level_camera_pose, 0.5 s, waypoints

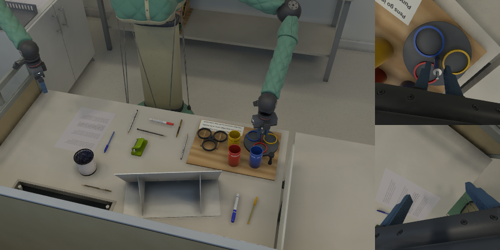R -769 1298 1540, 0 100 0, -48 0 88, 110. L 321 1446 1304, 0 100 0, 99 0 16, 27. Base. Camera 1519, -2 72 69, 100 3 0
R308825635500600500452500588110 L580861576500600500599500516027 B500500500

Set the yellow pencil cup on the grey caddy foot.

R308825635500600500451500587110 L563844571500600500600500505085
